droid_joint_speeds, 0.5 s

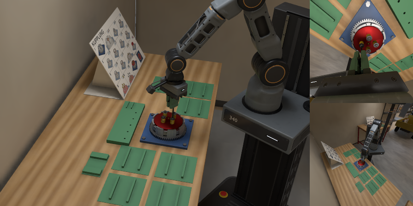R joints 41 18 125 0 37 -33, 334 -235 156, 0 0 -100, -12 -99 0, 4. Torso joints 591. Base. Camera 1421 600 1088, -63 -54 -56, -67 74 4

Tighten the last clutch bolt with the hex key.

[0.02, 0.02, -0.02, 0.02, 0.02, 0.77, 1.00, 0.000, 0.000, 0.000, 0.000]
